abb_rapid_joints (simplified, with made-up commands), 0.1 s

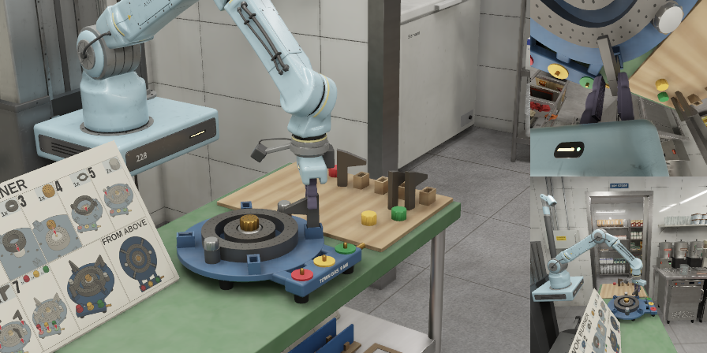R joints 8 54 2 82 -16 52 -62, 659 -76 114, 0 0 -100, -68 74 0, 20. Torso joints 539. Base. Camera 1540 -1277 746, -59 72 -37, 78 62 -4
MoveAbsJ [8.1,53.6,1.5,82.1,-15.7,51.5,-61.9], v10, fine, tool0;
g_MoveTo 19.6;
Set_torso [539.2];
Set_base [0.0,0.0,0.0];

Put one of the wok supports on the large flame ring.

MoveAbsJ [7.2,51.5,0.8,82.7,-15.3,53.3,-59.9], v150, fine, tool0;
Set_base [0.0,0.1,0.0];
